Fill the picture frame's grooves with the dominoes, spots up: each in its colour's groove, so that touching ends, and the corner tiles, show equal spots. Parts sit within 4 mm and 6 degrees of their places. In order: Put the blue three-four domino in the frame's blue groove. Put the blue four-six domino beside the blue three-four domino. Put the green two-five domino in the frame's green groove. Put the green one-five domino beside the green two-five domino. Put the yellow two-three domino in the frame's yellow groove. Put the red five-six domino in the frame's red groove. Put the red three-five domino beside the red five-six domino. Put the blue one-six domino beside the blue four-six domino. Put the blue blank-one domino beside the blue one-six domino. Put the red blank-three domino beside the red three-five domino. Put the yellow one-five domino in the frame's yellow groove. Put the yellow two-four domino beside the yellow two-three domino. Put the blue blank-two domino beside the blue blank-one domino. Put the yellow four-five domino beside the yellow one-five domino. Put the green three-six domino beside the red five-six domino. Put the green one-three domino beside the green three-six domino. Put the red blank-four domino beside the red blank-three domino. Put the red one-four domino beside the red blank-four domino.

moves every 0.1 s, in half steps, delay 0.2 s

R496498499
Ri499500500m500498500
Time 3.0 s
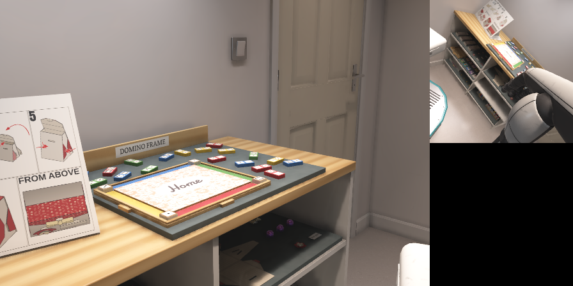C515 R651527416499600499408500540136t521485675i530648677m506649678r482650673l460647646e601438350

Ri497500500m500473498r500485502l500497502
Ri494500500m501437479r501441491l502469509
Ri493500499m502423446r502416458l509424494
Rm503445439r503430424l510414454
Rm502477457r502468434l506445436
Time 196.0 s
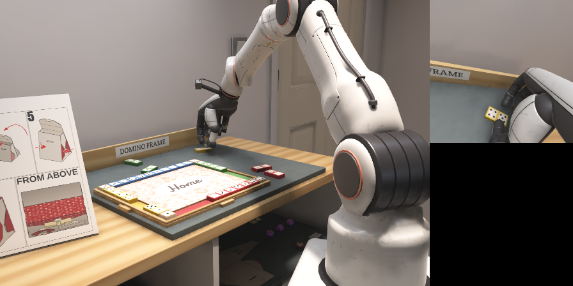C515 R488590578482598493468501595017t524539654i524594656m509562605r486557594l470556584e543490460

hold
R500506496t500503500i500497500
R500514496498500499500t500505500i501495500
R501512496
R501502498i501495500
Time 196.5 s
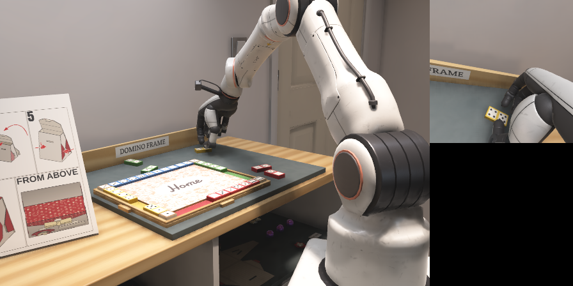C515 R488590578482598494468500595016t525540654i524594656m509562605r486557594l469555584e542490460

Ri500495500
Rt500501500i500495500
Rt500502500i500495500
Rt500500501i500499500
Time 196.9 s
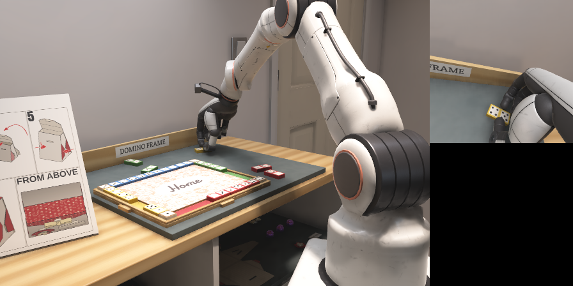C515 R488592578483598493468501595009t525544654i525588657m509562605r486557594l469555584e542491460

Rt500501499i500498498r500500499
R501496498t500503498i501496497m500500496r500500496l501501497
R501486496502500501500t500505497i501494497l501501496
R500472494502502501500i501495498m500500495r500500496
R497458480502506501500t501507498i501494498m500500495r500500496l501501496
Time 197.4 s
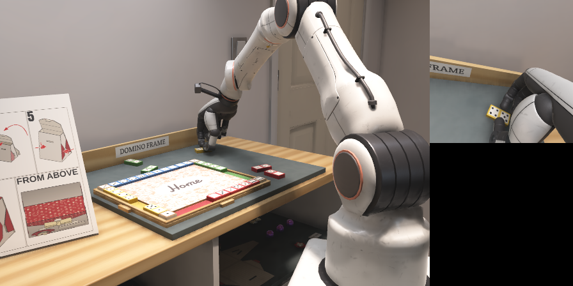C515 R488592578483598493468501595008t525544654i525585656m509562604r486557593l470555584e542491460

R491452460500510500500r500500496
R485458437498516499500m500500496r500501496l501501497
R481470418496520499500m500500496r499501496l500501497
R476484408496522499500
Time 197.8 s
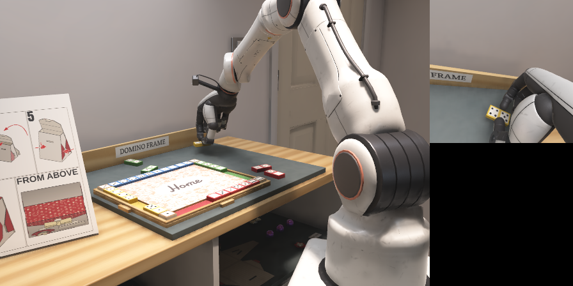C515 R487585574482598495472500596008t525544655i526585657m509562598r486557587l470557578e543485455

R475494406496524499500m500500496r499501496l500501497
R475498406496524499500m500501496l500501497
R477498406496522499500
R475498401496524499500m500502498r500502498l500501498
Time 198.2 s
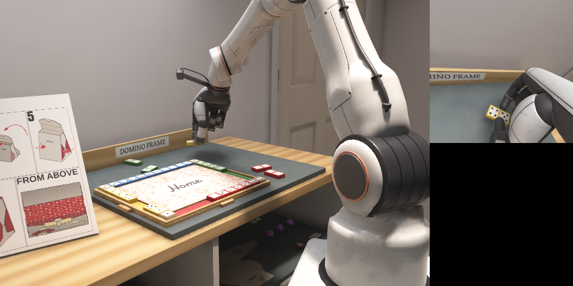C515 R482581555481598496489502599008t525545655i526585657m509562593r486558583l469558575e542475439

R474500392494528500500
R470500384494530500500
R469500377494530498500m500500499r500502499
R467500375494530498500
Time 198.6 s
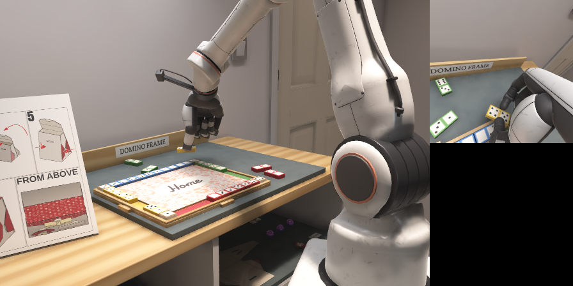C515 R477580534480598499509503600009t525545655i526585657m509564590r486560580l469560572e543469425

R466500372494532500500
R468500373494532500500
R468502373492532499500
R466502372491532501500
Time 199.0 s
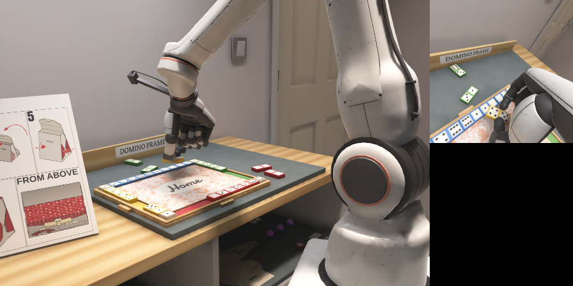C515 R470580508480598502533505594009t525545655i526585657m509564589r486561579l469560572e545466413

R467502370493534502500
R470504380493530502500
R471508389491528501500
R476516410491522501500
